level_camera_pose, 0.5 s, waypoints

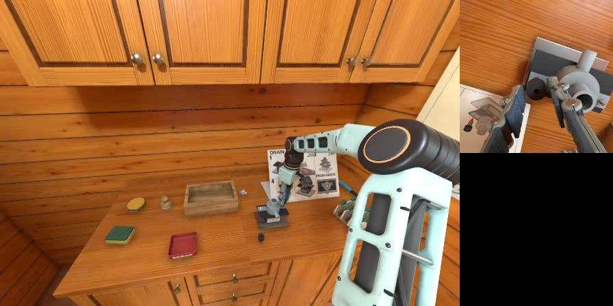R 257 535 534, 0 100 0, -75 0 -67, 33. Base. Camera 662, 0 48 88, 100 0 0
R564634383500600500425500433033 B500500500

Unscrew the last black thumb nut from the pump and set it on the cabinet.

R564634383500600500426500433000
